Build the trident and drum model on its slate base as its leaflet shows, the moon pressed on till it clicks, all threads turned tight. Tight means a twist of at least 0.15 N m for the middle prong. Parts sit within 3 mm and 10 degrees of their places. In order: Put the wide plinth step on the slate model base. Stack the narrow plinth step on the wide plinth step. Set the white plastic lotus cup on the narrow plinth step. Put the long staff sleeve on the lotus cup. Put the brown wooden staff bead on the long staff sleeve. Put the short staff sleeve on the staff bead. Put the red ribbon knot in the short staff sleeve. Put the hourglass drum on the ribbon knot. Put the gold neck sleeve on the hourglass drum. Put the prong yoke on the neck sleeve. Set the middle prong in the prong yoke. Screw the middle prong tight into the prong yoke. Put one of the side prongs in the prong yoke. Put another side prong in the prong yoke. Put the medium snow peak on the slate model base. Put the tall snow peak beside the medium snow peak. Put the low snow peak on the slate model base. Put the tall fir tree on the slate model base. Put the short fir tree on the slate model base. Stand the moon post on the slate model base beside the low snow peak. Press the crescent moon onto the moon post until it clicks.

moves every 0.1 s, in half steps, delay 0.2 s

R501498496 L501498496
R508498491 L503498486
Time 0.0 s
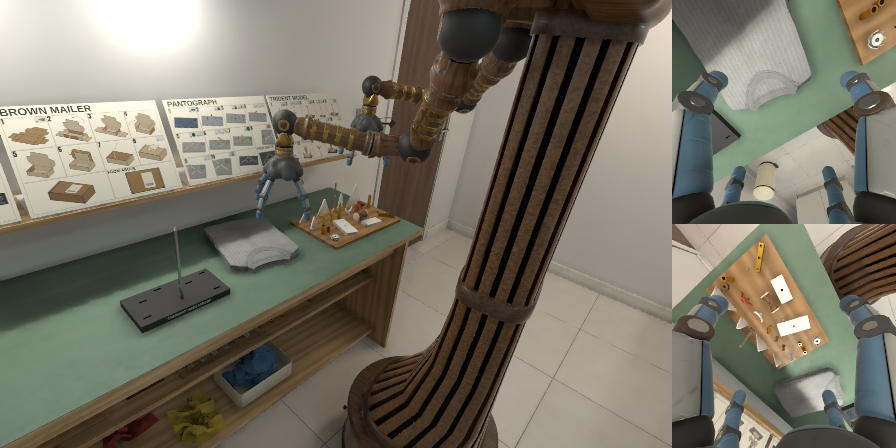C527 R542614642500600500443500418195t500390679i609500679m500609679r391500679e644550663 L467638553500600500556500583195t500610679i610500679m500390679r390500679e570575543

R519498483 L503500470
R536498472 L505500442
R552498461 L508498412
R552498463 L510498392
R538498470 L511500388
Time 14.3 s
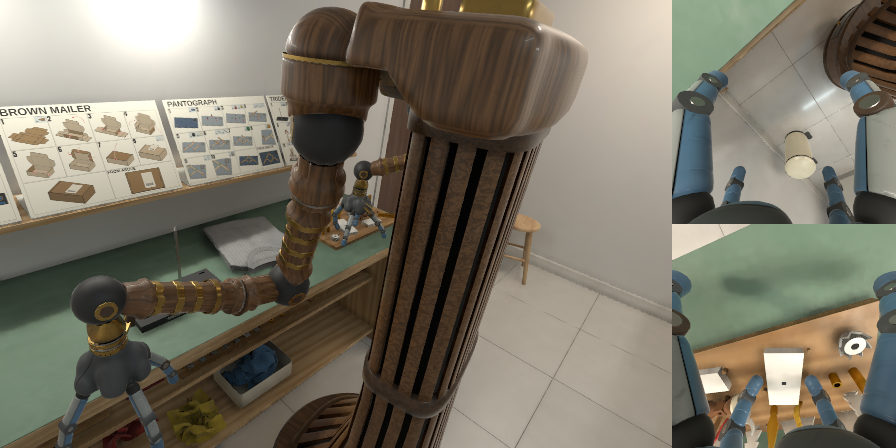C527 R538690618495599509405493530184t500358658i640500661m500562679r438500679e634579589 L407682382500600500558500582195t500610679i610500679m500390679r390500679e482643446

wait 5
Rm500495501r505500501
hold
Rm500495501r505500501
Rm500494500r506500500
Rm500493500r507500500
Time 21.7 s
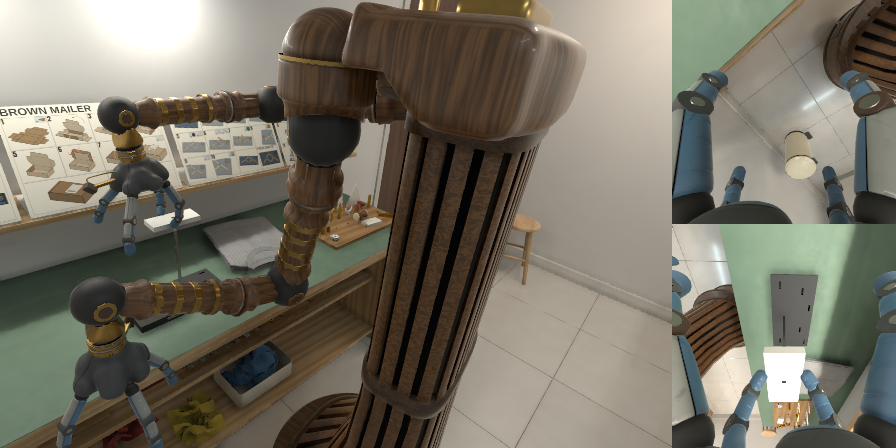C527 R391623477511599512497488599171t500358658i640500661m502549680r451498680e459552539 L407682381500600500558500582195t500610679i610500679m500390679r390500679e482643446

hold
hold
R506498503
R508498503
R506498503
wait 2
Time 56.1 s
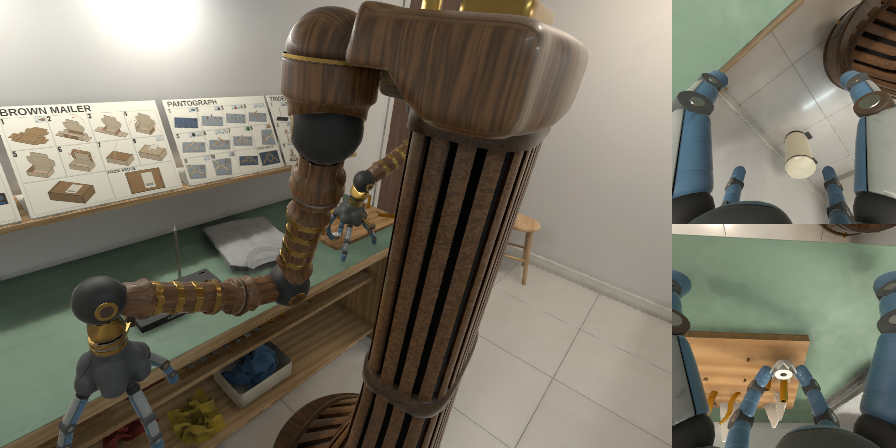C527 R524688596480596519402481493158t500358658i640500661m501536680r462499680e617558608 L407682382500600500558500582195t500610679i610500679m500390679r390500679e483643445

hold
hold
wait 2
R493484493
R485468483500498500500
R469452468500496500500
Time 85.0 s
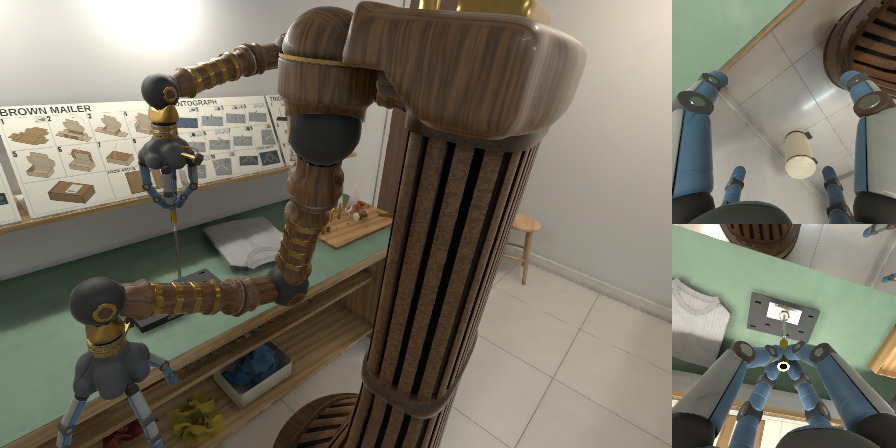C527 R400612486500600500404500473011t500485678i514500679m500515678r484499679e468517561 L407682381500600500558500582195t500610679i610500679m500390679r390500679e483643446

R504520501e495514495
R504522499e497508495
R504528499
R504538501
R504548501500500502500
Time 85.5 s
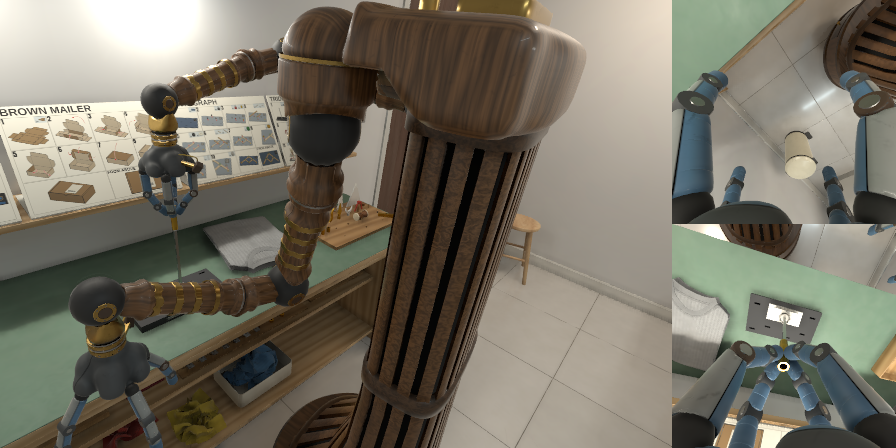C527 R400618486501600500404501473011t500485678i514500679m500515678r484499679e467520560 L407683381500600500558500582195t500610679i610500679m500390679r390500679e483643446

R504554501501500504500e493530495
R504554501504500509500e492522490
R506552499509500518500e494506489
R509550498514500525500e494500487
R509544498515500527500t499508496i489499494e493498484
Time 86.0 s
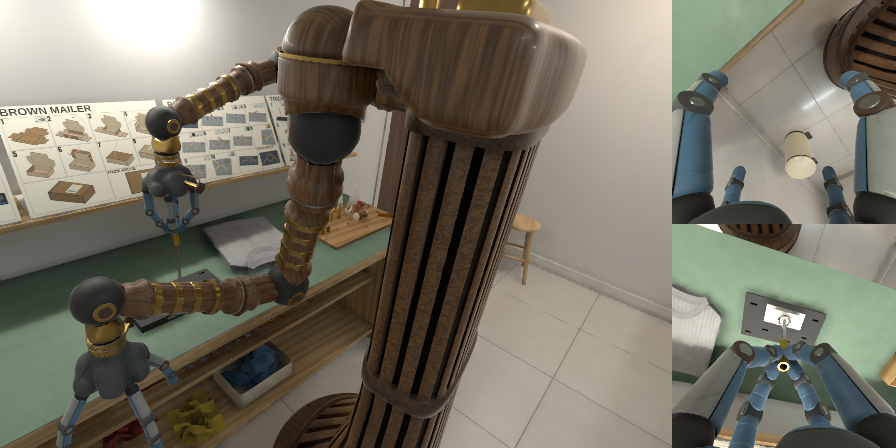C527 R399632486499600502404499473011t500485678i514500679m500515678r484499679e466527559 L407682381500600500558500582195t500610679i610500679m500390679r390500679e483642446

R509544498515500527500e491502482
R508546499515500527500e488508475
R506548499515500527500t499507496r514500492e485516469
R506548499515500527500t499507496e485522469
R506554499514498525500t499507497e485534469
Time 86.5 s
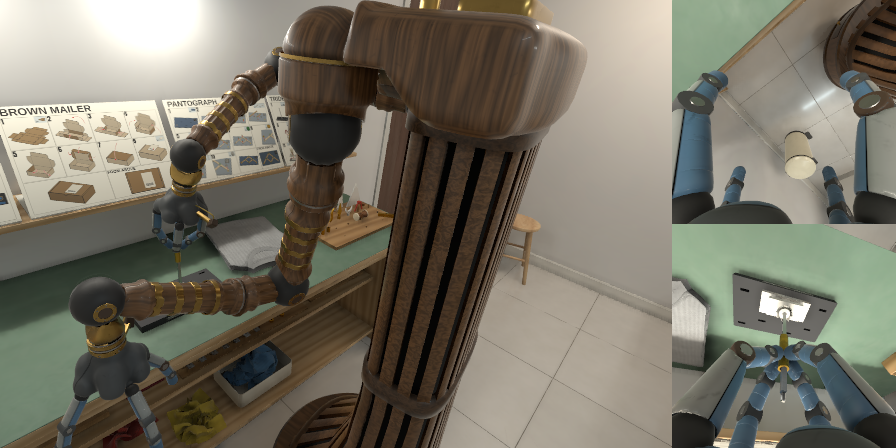C527 R400645486475596515406480472011t500485678i514500679m500516679r483499679e464527554 L407683381500600500558500582195t500610679i610500679m500390679r390500679e483643446

R506562499509498516500t499506497i490499495m500487493r514501492e487544471
R502564500504500509500t499506497e490548478
R502558502t499506497m500486492r514502492e495546485
R502546500t499506497
R502532500t499506497r515503492
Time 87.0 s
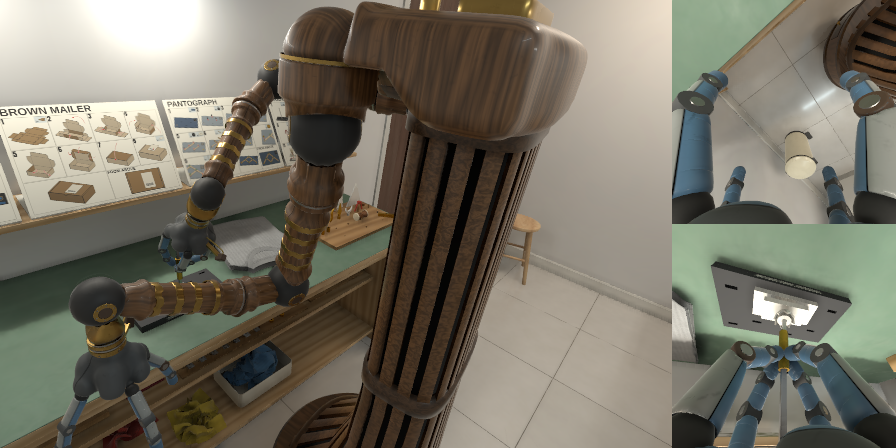C527 R400661486460588524411468469011t500486678i514500678m500517680r483499679e460536546 L407683381500600500558500582195t500610679i610500679m500390679r390500679e483643446

R504522503502500502500t499506497
R502520502t498505498i492498496
R502520502t500505497i489499494m501486492r514500492
hold
hold
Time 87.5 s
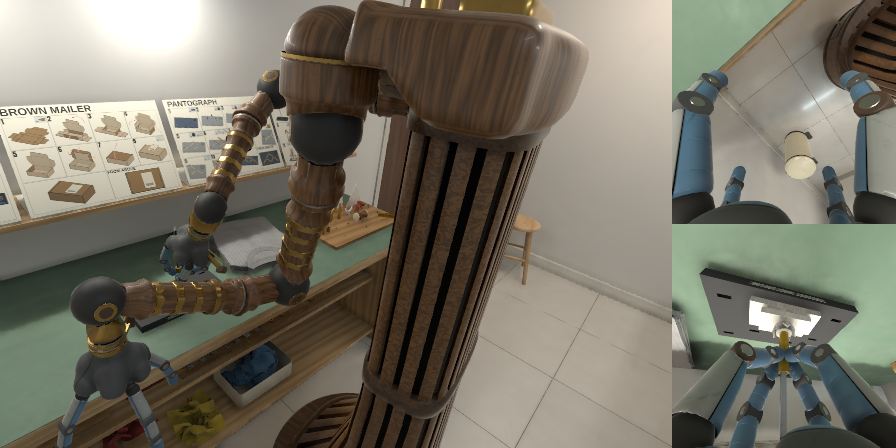C527 R401668485458587524411466469011t500487677i512502677m499518680r482500680e460542545 L407682381500600500558500582195t500610679i610500679m500390679r390500679e483643446

Rt500503499i492498496r515502492
hold
hold
Rt500502499i496499499m500493497r508502497
R501510504t500500499i500501500m500499500r501500500
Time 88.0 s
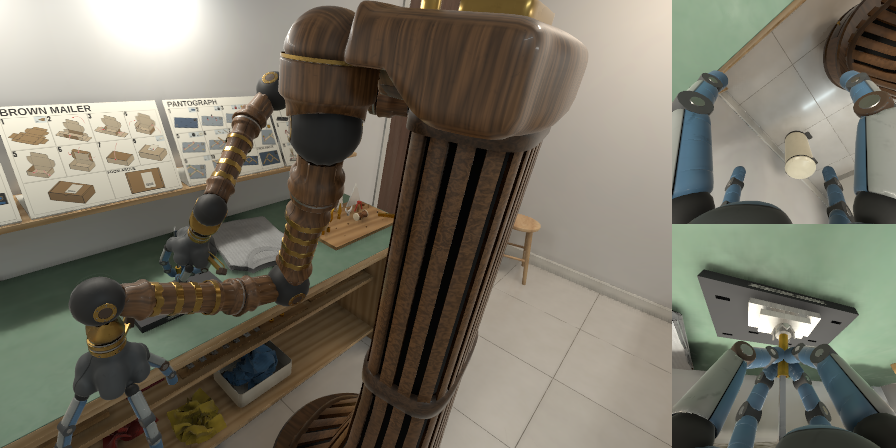C527 R401669485458587524411466469010t500488676i511501676m499517679r481498680e460543544 L407683381500600500558500582195t500610679i610500679m500390679r390500679e483643446

Rt500499500i501500500m500501500r499500500
Rt500498500i502500499m500501499r499500499
Rt500497500i502500500m500502499r498500499
Rt500497500i503500500m500503500r497500500
Rt500491502i510499502m500506500r494501500
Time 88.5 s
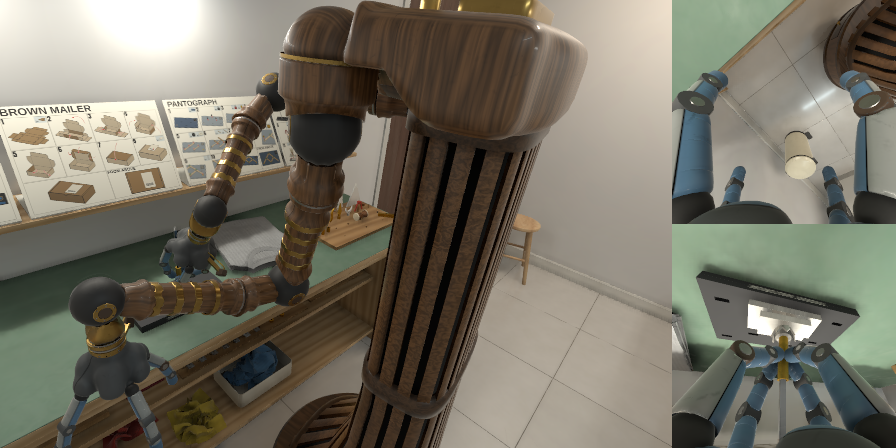C527 R401670485458588524411467469013t500486676i512502676m499519680r480498680e460544544 L407683381500600500558500582195t500610679i610500679m500390679r390500679e483643446

Rt500489502i512499502r496501499
Rt500493502i511498502r498501499
Rt500498501i504499501m501501500
Rr500501500
hold
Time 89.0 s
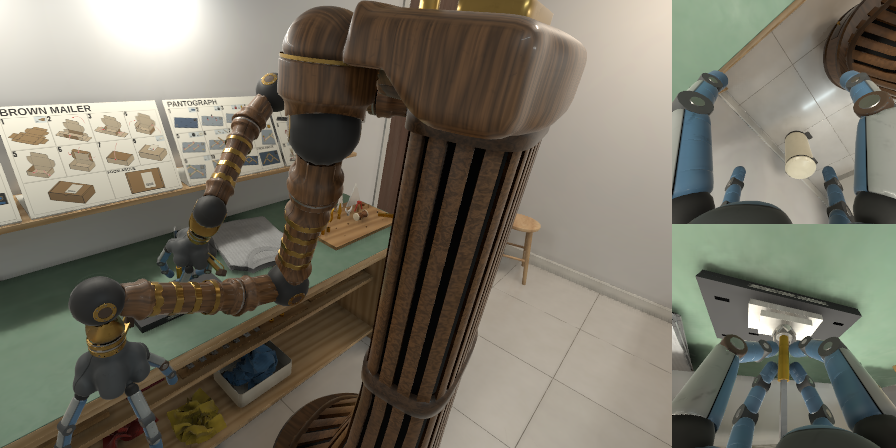C527 R400670486458588525411467469030t500475678i524501678m499525679r475499679e460544544 L407682381500600500558500582195t500610679i610500679m500390679r390500679e483643446

R502498500
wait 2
R504488501
R504474501e500482502
R502450500e501462508 Le498502498
R502426500e504448513
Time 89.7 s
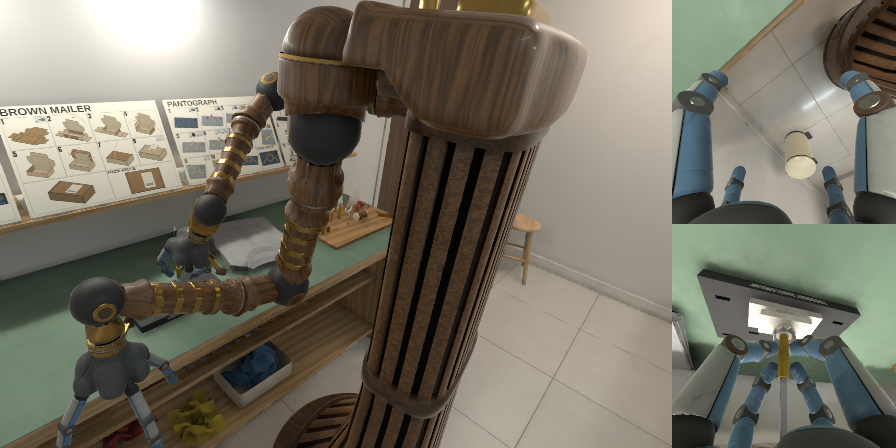C527 R400670486459588525411467469030t500475679i525500678m500525679r475500679e460543545 L407683381500600500558500582195t500610679i610500679m500390679r390500679e483643446

R502410500e507438516 Le498502498
R502404500e509430516
R504402501e512434514
R502400500e514434515
R502406498e514436511
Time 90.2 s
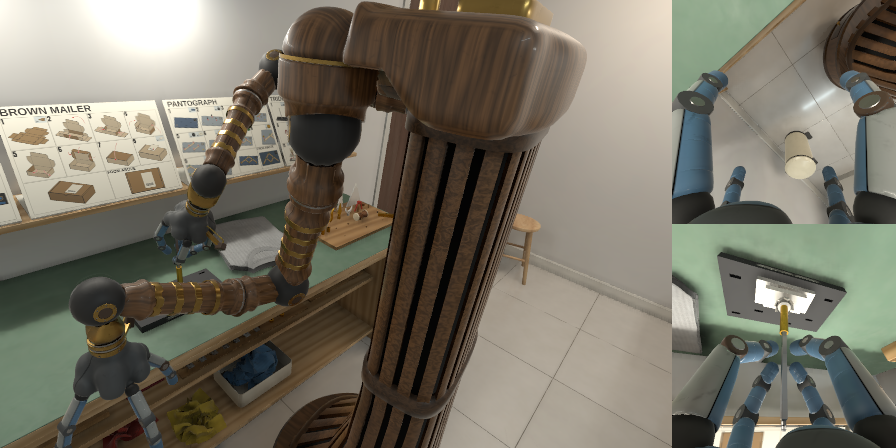C527 R400647486458588524411466469030t500475679i525500678m500525679r475500679e461528548 L407682381500600500558500582195t500610679i610500679m500390679r390500679e483643446

R502412500e515442509
R502434500e511460506
R502460498e507478505
R502480500e502492500
Re500498500
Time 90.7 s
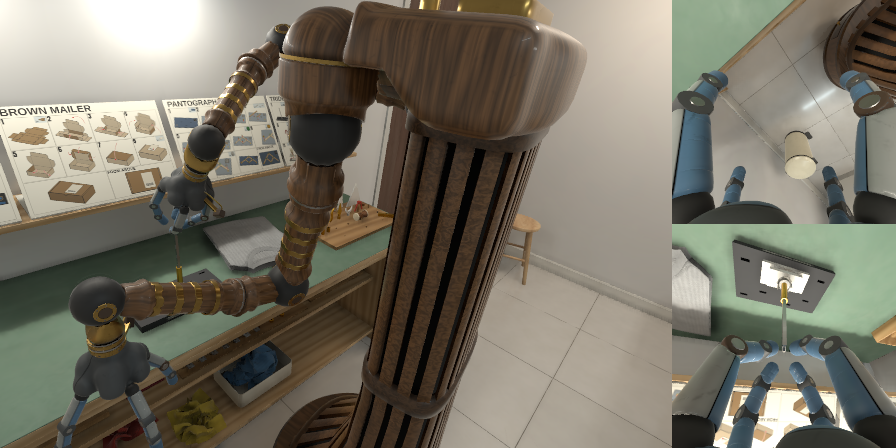C527 R400626486458588524411466469030t500475679i525500678m500525679r475500679e465512551 L407682381500600500558500582195t500610679i610500679m500390679r390500679e483643446

hold
hold
Rt500491499i502500501m500506500r498500500
hold
Rt500477506i502500500m500514505
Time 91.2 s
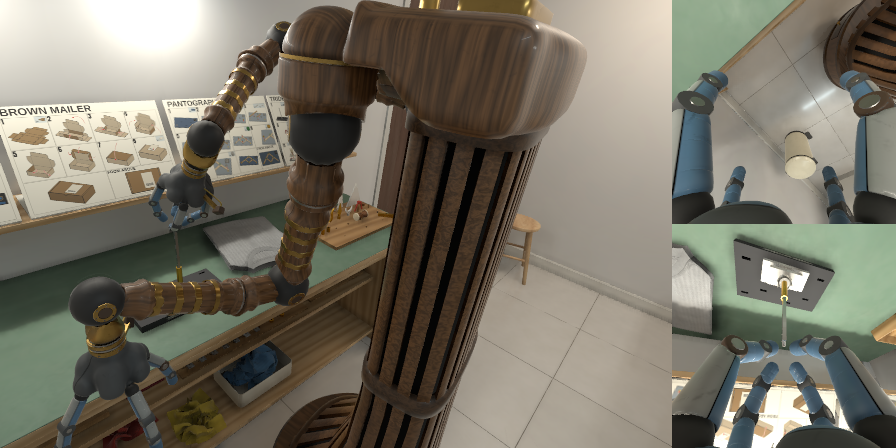C527 R400624486459588524411467469031t500475679i525500679m500525679r475500679e466510551 L407683381500600500558500582195t500610679i610500679m500390679r390500679e483643446

Rt500478506m500514505
Rt500477504m500515504
Rt500477502m500515503
Rt500476501m500515503
Rt500476499m500515502
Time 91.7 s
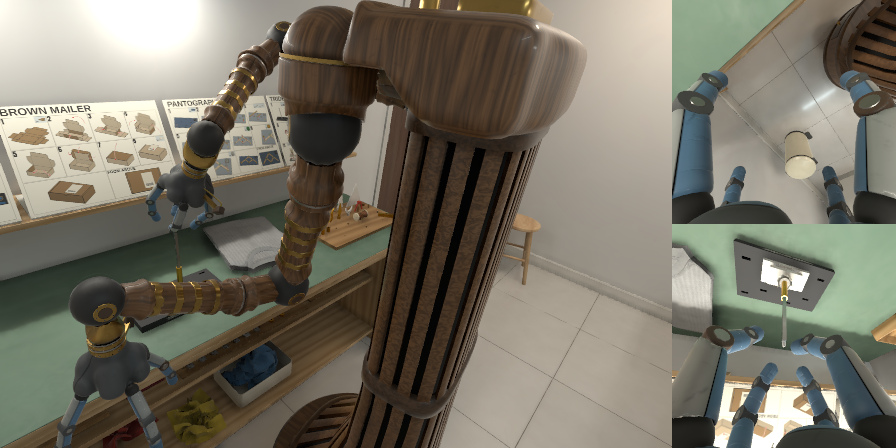C527 R400624486459588524411467469081t500443684i527500679m500544684r473500679e466510551 L407683381500600500558500582195t500610679i610500679m500390679r390500679e483643446

Rt500476497m500516501
Rt500476496m500516501
Rt500477494m500516500
Rt500477492m500516499
Rt500477491m500516499
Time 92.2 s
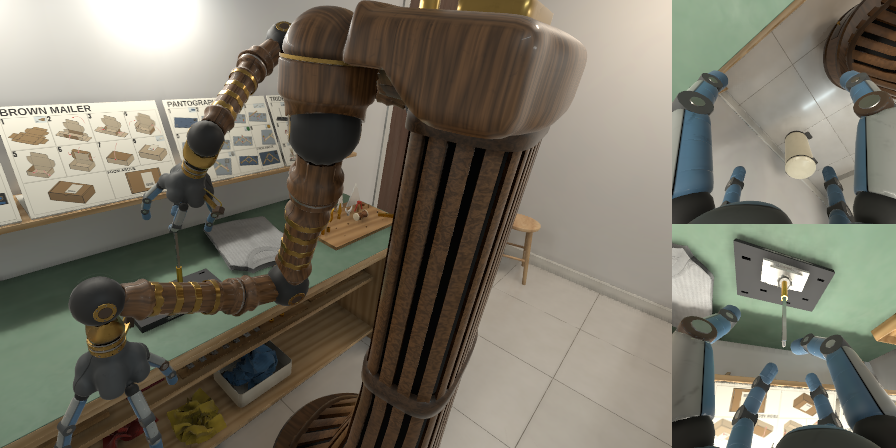C527 R400624486459588524411467469145t500404682i527500679m500568687r473500679e466510551 L407682381500600500558500582195t500610679i610500679m500390679r390500679e483643446

Rt500478490m500516498
Rt500479488m500516497
Rt500483489m500516496
Rt500488492m500515496
Rt500493495m500515495
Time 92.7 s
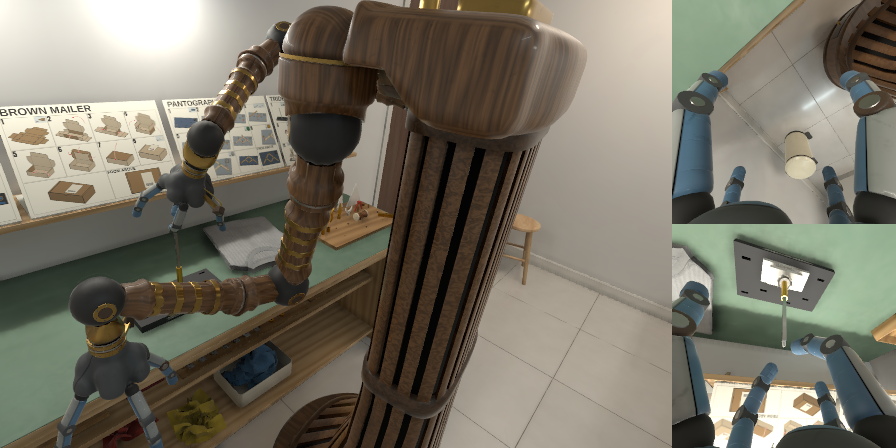C527 R400624486459588524411467469195t500368666i527500679m500593685r473500679e466510551 L407683381500600500558500582195t500610679i610500679m500390679r390500679e483643446

Rt500494496m500515494
Rt500495496m500513494
Rt500495496m500513494
Rt500495496m500512494
Rm500512493
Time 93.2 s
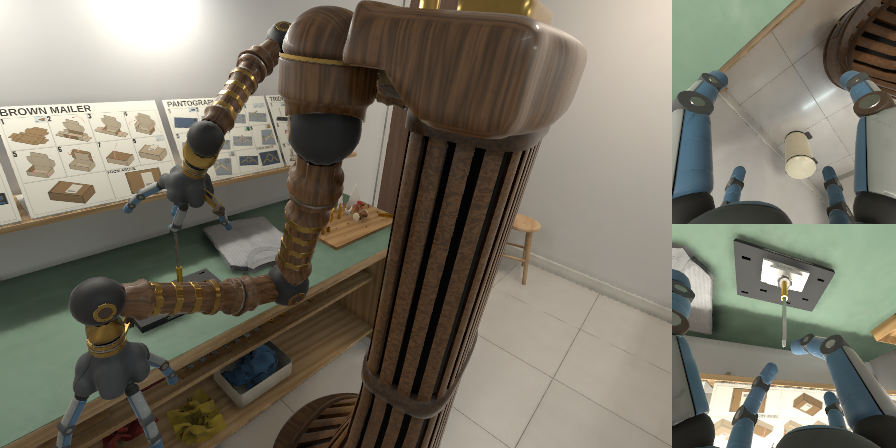C527 R400624486459588524411467469195t500357658i527500679m500615677r473500679e466510551 L407683381500600500558500582195t500610679i610500679m500390679r390500679e483643446

Rt500495496m500510494
Rt500495496m500509494
Rm500509493
Rt500499499m500509493
Rt500502501m500508494
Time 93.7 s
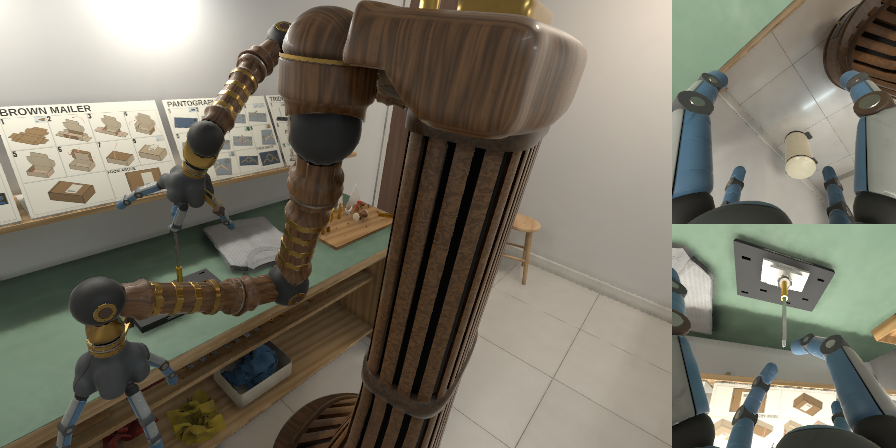C527 R400624486459588524411467469195t500349652i527500679m500631668r473500679e466510551 L407683381500600500558500582195t500610679i610500679m500390679r390500679e483643446

R510500510
R520504522498500500500t500499500
R539508544498502500500e521496542
R557514565498504500500e530492556
R568516582496506499500t500501501e541492573
